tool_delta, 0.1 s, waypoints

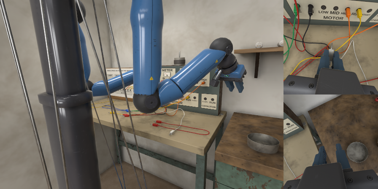R 404 140 671, 54 74 40, 59 1 -81, 27. L 113 234 982, 49 74 46, 68 0 -73, 12. Base. Camera 373, -1 22 98, 100 5 0

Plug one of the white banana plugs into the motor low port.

R500500500 L551472558514500485488 B500500500
